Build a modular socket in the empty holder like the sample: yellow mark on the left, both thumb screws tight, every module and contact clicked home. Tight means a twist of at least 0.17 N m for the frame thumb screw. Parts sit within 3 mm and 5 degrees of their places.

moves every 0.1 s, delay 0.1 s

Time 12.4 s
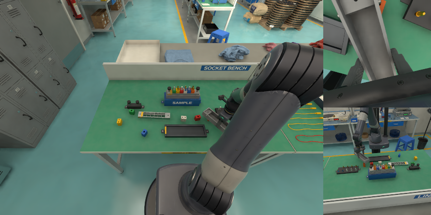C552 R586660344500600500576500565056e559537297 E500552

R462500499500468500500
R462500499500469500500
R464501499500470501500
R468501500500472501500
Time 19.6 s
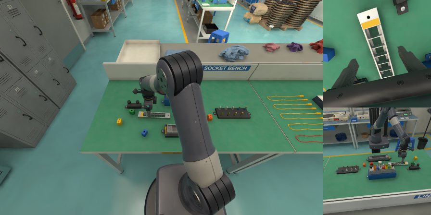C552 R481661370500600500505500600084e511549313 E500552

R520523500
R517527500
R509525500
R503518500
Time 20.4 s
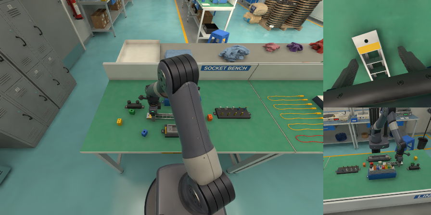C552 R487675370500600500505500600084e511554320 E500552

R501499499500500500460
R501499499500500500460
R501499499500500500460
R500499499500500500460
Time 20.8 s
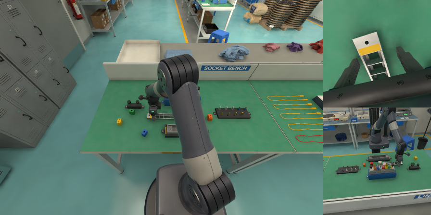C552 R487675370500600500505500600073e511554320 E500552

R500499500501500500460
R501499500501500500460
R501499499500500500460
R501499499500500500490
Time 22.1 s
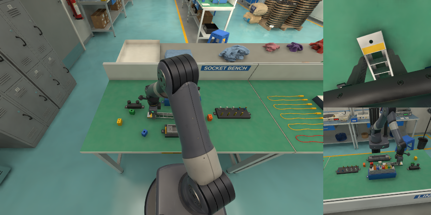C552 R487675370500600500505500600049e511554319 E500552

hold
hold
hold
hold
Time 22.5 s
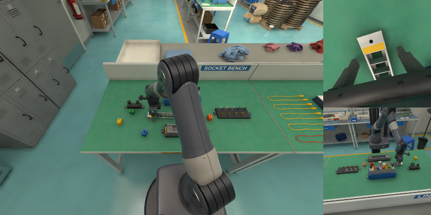C552 R487675370500600500505500600083e511554319 E500552

hold
R500496500
R500489500
R505483499
R512479499
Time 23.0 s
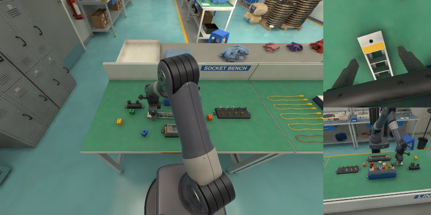C552 R487673370500600500505500600083e511553319 E500552

R517476499
R519474499
R517479499
R513490499
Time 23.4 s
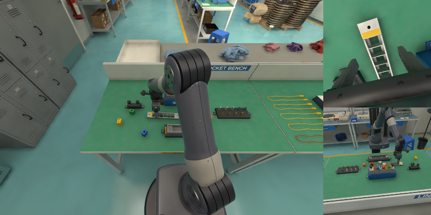C552 R493663370500600500505500600083e516547314 E500552

R507498498
R503500499
hold
hold
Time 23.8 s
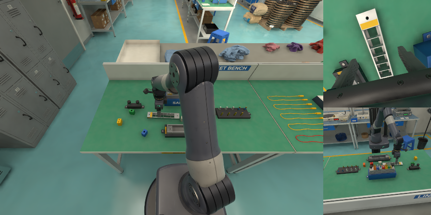C552 R496661370500600500505500600083e518545312 E500552

hold
R511511498
R520524498
R518529498
R509527498
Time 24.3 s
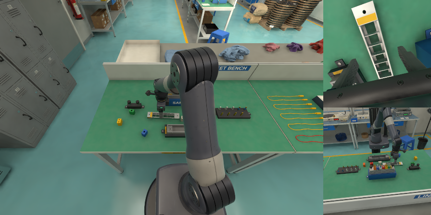C552 R500666370500600500505500600083e519547315 E500552

R503519499
R501510499
R500504499
hold
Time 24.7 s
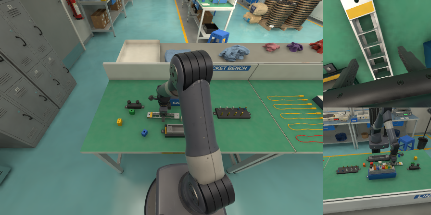C552 R503675370500600500505500600083e519551319 E500552

hold
R501498499500500500460
R501499499500500500460
R501499499500500500460
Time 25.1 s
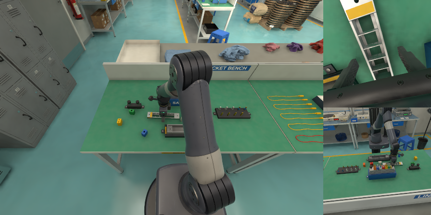C552 R503675369500600500504500600079e519551320 E500552

R501499499500500500460
R501499500500500500460
R500500500500500500460
R500500499500500500460
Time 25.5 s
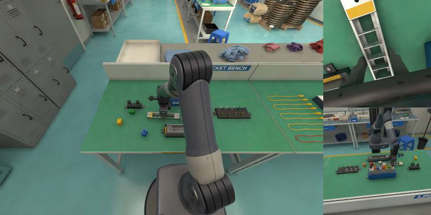C552 R503675370500600500504500600044e519551320 E500552

R500500499500500500490
R501500499500500500490
R501500499500500500490
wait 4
R500489500
R501477499
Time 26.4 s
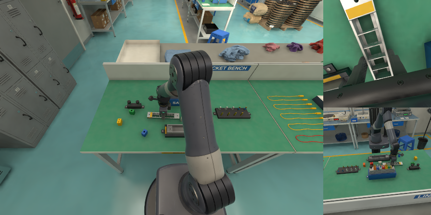C552 R503675369501600500504500600043e519551320 E500552

R506468496
R513466491
R524472482500499500500
R534481474
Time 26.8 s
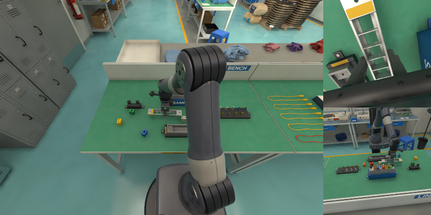C552 R506662367500600500504500600043e522544312 E500552

R541488469500499500500
R542491468500498500500
R540493469
R539494470500499500500
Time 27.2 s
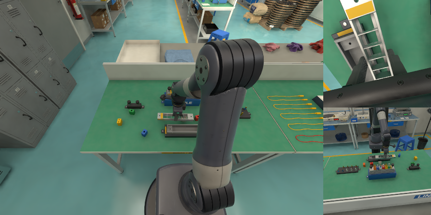C552 R523658354500600500502500600043e531536301 E500552

R533495475500499500500
R526498480
R517502487499499499500
R509505493
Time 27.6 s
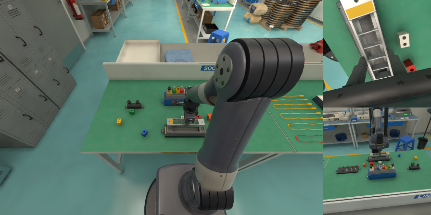C552 R536657344500600500501500600043e537532293 E500552

R504503497500500500500
hold
hold
hold
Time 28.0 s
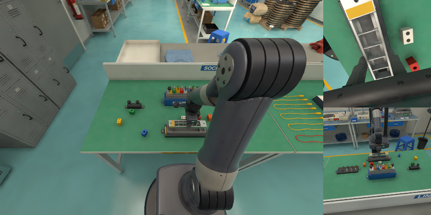C552 R538658343500600500500500600043e538532293 E500552

hold
hold
R499500500
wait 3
R500503496504500501500
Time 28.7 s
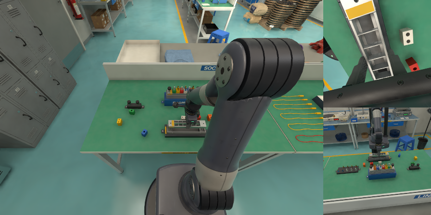C552 R537659343500600500500500600043e538532293 E500552

R499507493508500502500
R500508493506500501500
R500507497
R500506500
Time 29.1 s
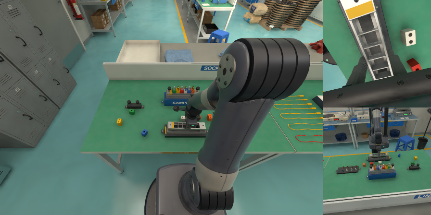C552 R537661341499600508500492600043e538532292 E500552

R500504500
R501502499
hold
R502499498
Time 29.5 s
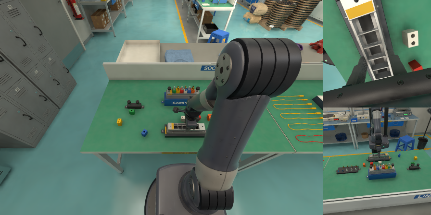C552 R537664341499600507500493600043e538533295 E500552

R503499498
R503500499498500500500
R502501499495500499500
R502503499495500498500
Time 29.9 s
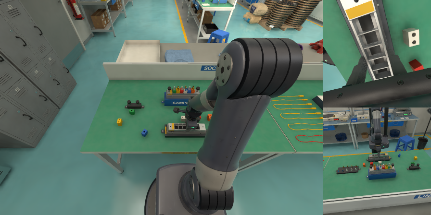C552 R538664341499600507500493600043e538533295 E500552

R502504499496500499500
R501506499497500500500
R501507500
R501504500
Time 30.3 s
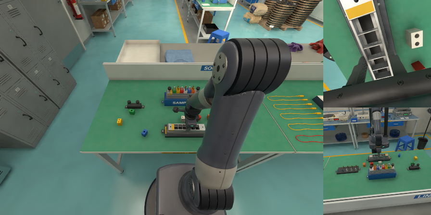C552 R538666341500600500500500600043e538535299 E500552

hold
hold
R501500500500500500513
hold
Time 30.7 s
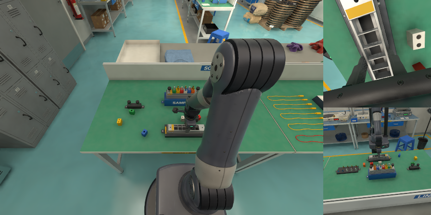C552 R538667341500600500500500600043e538535300 E500552

hold
hold
R500495499
R500485500
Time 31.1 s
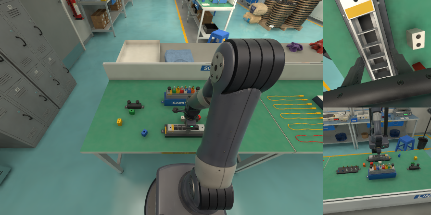C552 R538667341500600500500500600056e538535300 E500552

R494480504500499500500
R483482510500496500500
R472488517500492500482
R462493523500489500500
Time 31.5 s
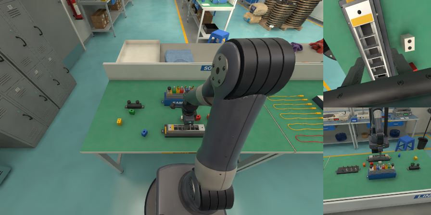C552 R533659344501600500496500600055e536533295 E500552

R457496526500488500500
R456497527500487500500
R457497526500487501500
R456497527500488501500
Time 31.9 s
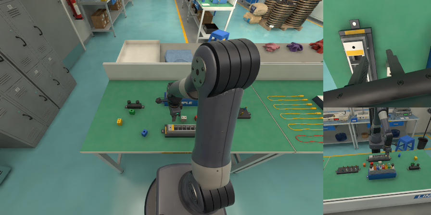C552 R514658355501600500477500597038e529536300 E500552

R455497527500488501500
R456497527500487501500
R457497526501487501500
R455497527501488501500
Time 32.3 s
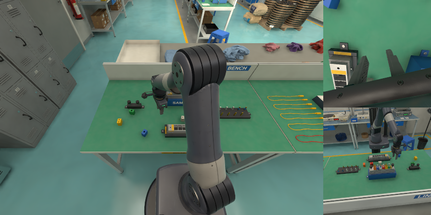C552 R495656367501600500459501591038e519542308 E500552

R456496527500488500500
R457496527500488500500
R457497526500488501500
R458497525501488501500
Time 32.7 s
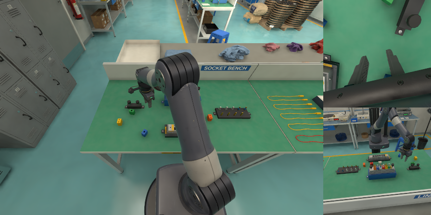C552 R475655379501600500443501582038e509551315 E500552

R463498523501489501500
R469499519500491501500
R478501513500494501500
R487504507501496500500
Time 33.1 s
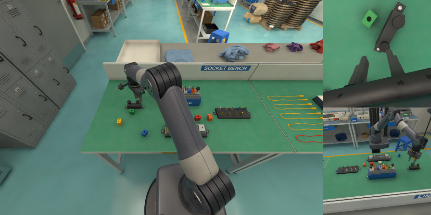C552 R459654388500600500431501572038e501562322 E500552

R495505503501498500500
hold
hold
hold
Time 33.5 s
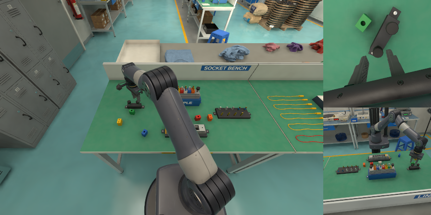C552 R457656390500600500429500571038e498566324 E500552

hold
hold
hold
R502498499
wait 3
R501507500
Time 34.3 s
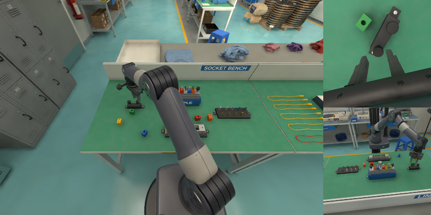C552 R457656390500600500429500571038e499566324 E500552

R501514501
R501516500500499500500
R500514500
R501511499
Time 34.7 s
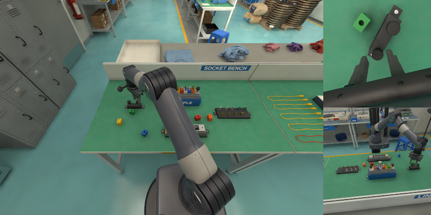C552 R457661390500600500429500570038e498568325 E500552

R501506499
hold
hold
R501499499500500501477
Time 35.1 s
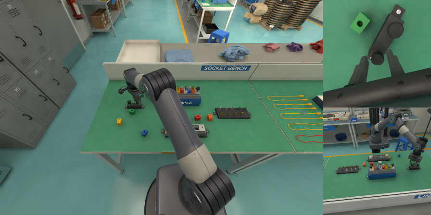C552 R457664390500600500429500570038e497570326 E500552

hold
hold
hold
hold
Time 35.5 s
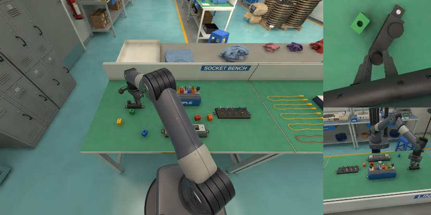C552 R457664390500600500429500570024e498569326 E500552

hold
R501497500
R500487500
R501477499
R502470498
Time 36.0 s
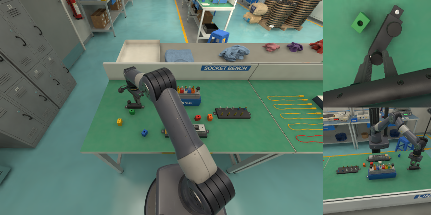C552 R457661390500600500429500570023e498569325 E500552

R505471496
R515477487500495500500
R527487476500491500500
R535493468500488500500
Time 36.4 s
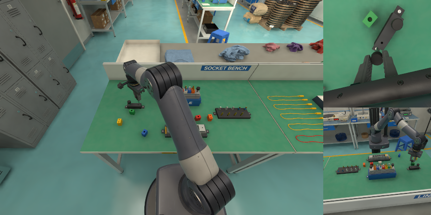C552 R462651387500600500425499566023e501561321 E500552

R538496465499487499500
R540497464499487499500
R540497465500487500500
R541497464500487500500
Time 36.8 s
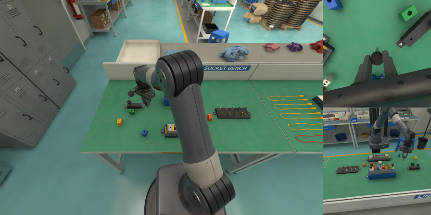C552 R478650372500600500414500551023e510547311 E500552

R540497464500487500500
R540497464500487500500
R540497464499487500500
R539498465499487499500
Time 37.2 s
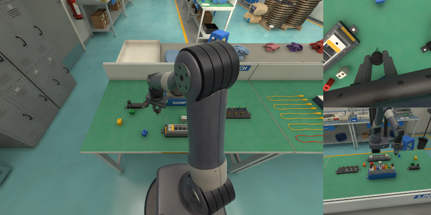C552 R495649357499600500406499533023e520537300 E500552

R537498467500488499500
R532499472500489500500
R525501478500492500500
R517504485499495500500
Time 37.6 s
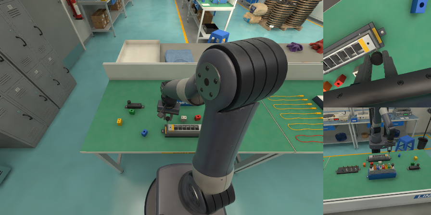C552 R510649344500600500401500516023e528531289 E500552

R509505492500497500500
R504504496
hold
R500500500
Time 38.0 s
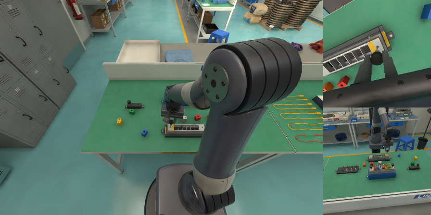C552 R513651340500600500401500512023e530530286 E500552

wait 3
R501500500
R500501501
hold
hold
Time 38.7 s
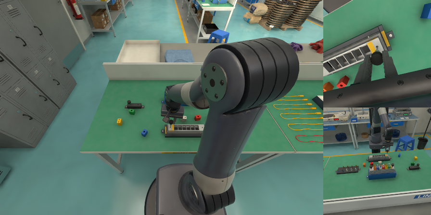C552 R513651341500600500401500512023e530530287 E500552

R501499499
hold
R501501499
R501504499
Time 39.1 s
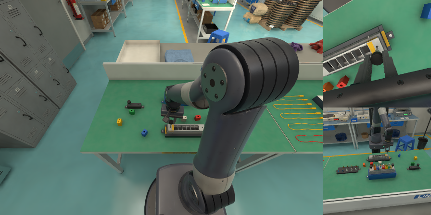C552 R513651341500600500401500512023e530530287 E500552

R501506499
R501507500
R500508500
R500510500
